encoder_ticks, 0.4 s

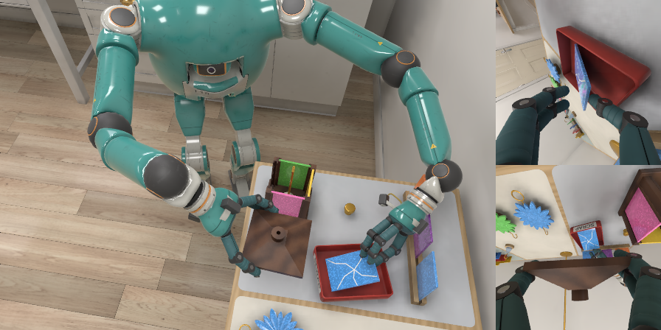R joints 109 32 -27 58 77 -81 -117, 715 22 977, 29 66 -69, -92 40 0, 110, tips 0 -65 145, 12 60 146, -12 63 147. L joints 101 70 -73 54 -31 51 83, 749 276 852, 47 -70 -54, 8 64 -76, 28, tips 0 24 145, 12 -21 147, -12 -21 146. Torso joints 329. Base. Camera 1018 -67 1691, -55 11 -83, 17 98 1
3286,2414,1744,2709,2921,1132,719,110,0,-65,145,12,60,146,-12,63,147,3196,2840,1213,2663,1694,2630,2987,28,0,24,145,12,-21,147,-12,-21,146,329,0,0,2048

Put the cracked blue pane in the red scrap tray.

3286,2415,1745,2711,2921,1132,720,95,0,-33,147,12,36,149,-12,34,149,3287,2867,1178,2638,1615,2691,3011,27,0,23,145,12,-22,146,-12,-21,146,330,0,0,2048
